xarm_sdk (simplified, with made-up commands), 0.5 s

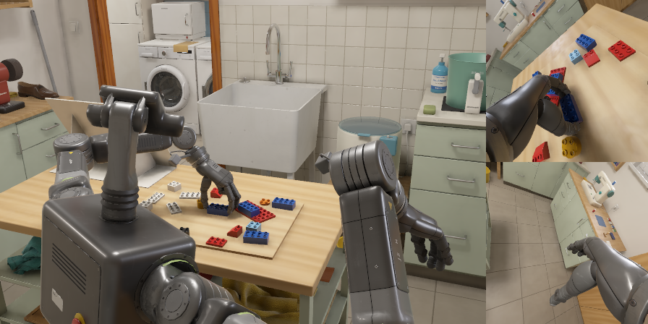R 330 -406 232, 0 0 -100, 98 -20 0, 96, tips 15 -12 123, 21 106 124, 4 106 125, -13 107 122, -28 104 102. L 503 291 31, 0 1 -100, -50 87 0, 61, tips 15 -8 125, 24 -83 125, 6 -83 126, -10 -40 66, -21 -39 60. Base. Camera -296 -776 687, 60 71 -36, 76 -65 -3
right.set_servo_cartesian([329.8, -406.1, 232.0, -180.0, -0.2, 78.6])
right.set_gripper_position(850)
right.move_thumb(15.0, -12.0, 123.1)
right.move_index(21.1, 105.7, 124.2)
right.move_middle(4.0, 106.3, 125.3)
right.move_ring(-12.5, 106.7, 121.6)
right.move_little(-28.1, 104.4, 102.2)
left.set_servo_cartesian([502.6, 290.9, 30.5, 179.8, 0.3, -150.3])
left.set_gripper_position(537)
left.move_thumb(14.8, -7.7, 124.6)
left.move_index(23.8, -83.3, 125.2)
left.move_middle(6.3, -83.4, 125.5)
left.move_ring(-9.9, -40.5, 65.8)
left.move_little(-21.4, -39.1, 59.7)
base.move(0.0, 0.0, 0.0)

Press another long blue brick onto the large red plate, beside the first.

right.set_servo_cartesian([329.8, -406.0, 232.0, -179.9, -0.3, 78.6])
left.set_servo_cartesian([502.7, 291.1, 30.0, 179.8, 0.3, -150.3])
left.set_gripper_position(372)
left.move_thumb(19.2, -58.8, 109.4)
left.move_index(21.7, -56.2, 120.2)
left.move_middle(5.3, -59.5, 118.4)
left.move_ring(-9.8, -40.4, 60.0)
left.move_little(-20.3, -40.1, 54.9)
base.move(-0.2, -0.1, 0.0)
